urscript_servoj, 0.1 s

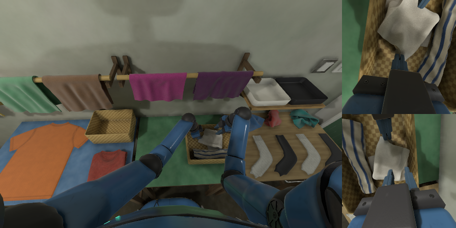R joints 22 16 96 18 -107 -107, 531 -327 879, 17 25 -95, 98 0 18, 32. L joints -38 35 54 19 -74 -53, 522 -211 821, 1 -40 -92, -100 -4 1, 2. Torso joints 684. Base. Head -3 52. Camera 106 -4 1604, 62 -3 -78, -5 -100 0
servoj([0.3836, 0.2778, 1.6713, 0.3134, -1.8621, -1.8752]) # right
rq_move(169) # right
servoj([-0.6545, 0.6084, 0.9347, 0.3331, -1.2904, -0.9314]) # left
rq_move(248) # left
set_torso([0.684])
set_base([0.000, 0.000, 0.0000])
set_head([-0.0526, 0.8998])

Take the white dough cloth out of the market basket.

servoj([0.3717, 0.2872, 1.6554, 0.3148, -1.8629, -1.8605]) # right
servoj([-0.6549, 0.6076, 0.9368, 0.3329, -1.2911, -0.9309]) # left
rq_move(255) # left
set_base([0.000, 0.000, 0.0001])
